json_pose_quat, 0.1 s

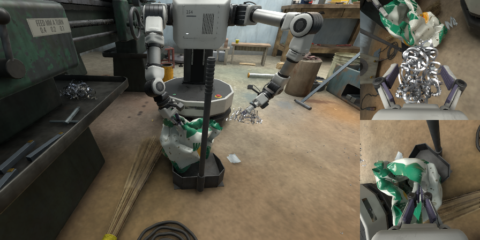R 633 -60 289, -2 50 -87, 79 -52 -32, 1. L 417 274 265, 38 -73 -57, -80 5 -60, 94. Camera 1303 -1 733, -85 -8 -52, -10 100 0
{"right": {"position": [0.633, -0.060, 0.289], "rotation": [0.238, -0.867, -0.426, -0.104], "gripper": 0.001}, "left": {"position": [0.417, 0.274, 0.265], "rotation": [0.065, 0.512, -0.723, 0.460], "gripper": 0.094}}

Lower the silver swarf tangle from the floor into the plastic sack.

{"right": {"position": [0.624, -0.043, 0.287], "rotation": [0.239, -0.867, -0.426, -0.104], "gripper": 0.000}, "left": {"position": [0.423, 0.273, 0.293], "rotation": [0.066, 0.511, -0.722, 0.462], "gripper": 0.086}}
